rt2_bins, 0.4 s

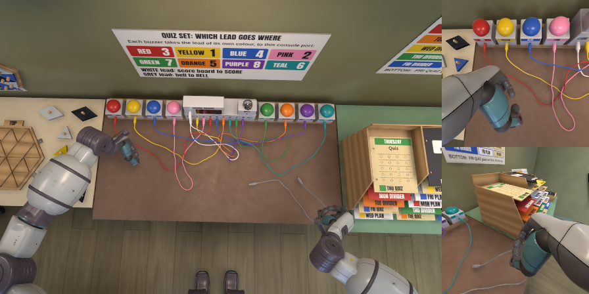R 556 -432 154, 42 9 -90, 24 -97 1, 0, tips 25 46 134, 28 63 136, 9 56 79. L 743 346 119, -49 -45 -75, -66 -36 65, 10, tips 24 -36 133, 26 -80 135, 9 -55 93. Base. Camera 558 -4 1236, 22 0 -98, 2 -100 1

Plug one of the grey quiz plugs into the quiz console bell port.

0 124 123 106 128 128 128 255 128 128 128 128 128 128 128 128 128 128 128 128 128 128 128 232 128 128 128 128 128 128 128 128 128 128 128 128
